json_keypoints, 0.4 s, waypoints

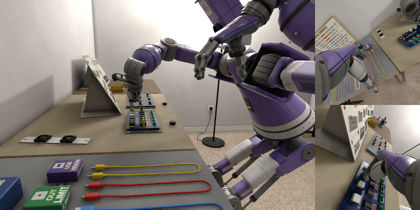R 576 -66 48, 0 0 -100, 0 -100 0, 0, tips 14 38 125, 17 47 124, 6 44 67, -10 42 59. L 348 367 259, 0 0 -100, -100 0 0, 96, tips 15 12 123, 21 -106 124, 4 -106 125, -13 -107 122. Base. Camera 567 865 317, -11 -96 -26, -99 11 1
{"right": {"points": [575.8, -65.1, 168.4, 576.0, -55.7, 48.3, 576.0, -75.7, 48.4], "thumb": [14.1, 37.5, 124.9], "index": [17.3, 47.1, 124.1], "middle": [6.4, 43.8, 66.7], "ring": [-9.8, 41.8, 59.0]}, "left": {"points": [348.3, 367.1, 379.0, 290.1, 367.4, 259.2, 406.1, 367.2, 258.9], "thumb": [15.1, 12.3, 123.0], "index": [21.1, -105.7, 124.2], "middle": [3.9, -106.4, 125.1], "ring": [-12.5, -106.9, 121.5]}, "base": [0.0, 0.0, 0.000]}

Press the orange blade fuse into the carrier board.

{"right": {"points": [576.0, -64.7, 184.7, 576.1, -50.2, 64.6, 576.1, -80.1, 64.7], "thumb": [15.3, 28.5, 123.7], "index": [15.3, 64.2, 125.2], "middle": [6.4, 43.6, 74.6], "ring": [-9.8, 39.8, 65.4]}, "left": {"points": [348.7, 367.0, 379.2, 290.5, 367.3, 259.3, 406.5, 367.1, 259.1], "thumb": [15.1, 12.0, 123.1], "middle": [4.0, -106.5, 125.0]}, "base": [0.0, -0.2, 0.000]}
